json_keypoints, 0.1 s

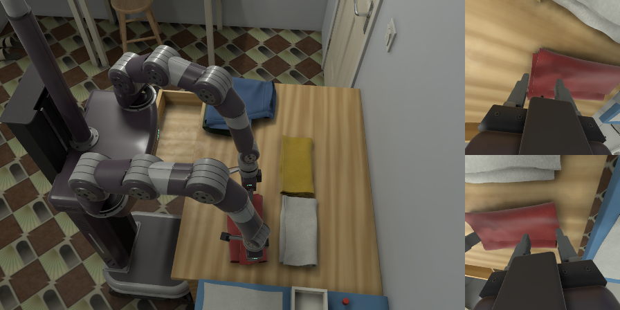R 484 -197 869, -4 18 -98, 16 -97 -18, 53. L 455 17 853, 3 -16 -99, 17 -97 17, 54. Base. Camera 483 -694 2140, -6 56 -83, 99 10 -1
{"right": {"points": [489.5, -217.8, 987.3, 478.4, -161.1, 876.0, 490.0, -231.9, 862.7]}, "left": {"points": [451.6, 36.4, 971.7, 461.0, -19.1, 859.4, 448.3, 52.8, 847.2]}, "base": [0.0, 0.0, 0.000]}

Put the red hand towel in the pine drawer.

{"right": {"points": [491.9, -218.7, 969.4, 481.4, -162.4, 857.8, 493.1, -233.3, 844.8]}, "left": {"points": [451.1, 35.7, 964.8, 461.0, -20.0, 852.6, 448.5, 52.2, 840.3]}}
